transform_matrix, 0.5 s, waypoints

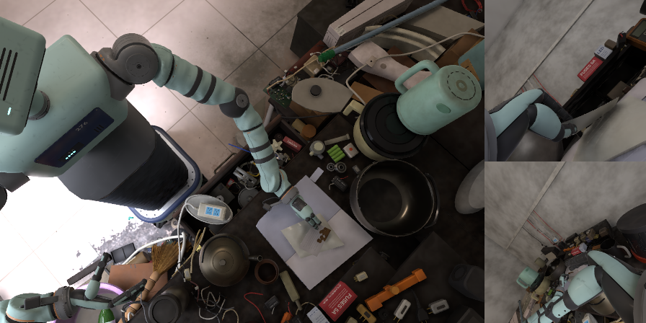R 425 -106 393, -16 98 -9, 97 14 -21, 81, tips 13 -10 103, 18 89 104, 3 90 105. L 702 314 56, 84 2 -54, -54 -2 -84, 0, tips 12 -29 104, 15 -40 104, 5 -37 57. Camera 543 139 1135, -15 14 -98, 70 72 0
right matrix: 0.197 0.967 -0.161 0.425 0.117 0.140 0.983 -0.106 0.973 -0.212 -0.086 0.393; gripper: 0.081; thumb: 0.013 -0.010 0.103; index: 0.018 0.089 0.104; middle: 0.003 0.090 0.105
left matrix: 0.029 -0.541 0.840 0.702 -1.000 -0.020 0.022 0.314 0.005 -0.841 -0.542 0.056; gripper: 0.000; thumb: 0.012 -0.029 0.104; index: 0.015 -0.040 0.104; middle: 0.005 -0.037 0.057

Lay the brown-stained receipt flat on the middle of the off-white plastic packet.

right matrix: 0.200 0.967 -0.160 0.425 0.113 0.139 0.984 -0.107 0.973 -0.215 -0.081 0.393
left matrix: 0.030 -0.543 0.839 0.699 -1.000 -0.020 0.023 0.317 0.005 -0.840 -0.543 0.050; thumb: 0.013 -0.032 0.103; index: 0.016 -0.035 0.102
